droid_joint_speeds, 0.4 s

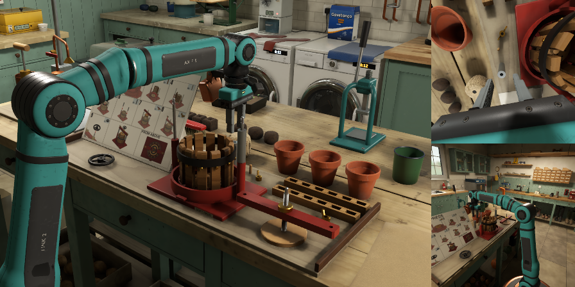R joints -14 8 83 0 89 -101, 719 158 150, 0 0 -100, -91 -42 1, 42. Camera 15 -969 660, 45 80 -39, 87 -49 0

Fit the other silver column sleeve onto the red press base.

[0.00, 0.00, 0.05, 0.00, -0.05, 0.00, 0.62]
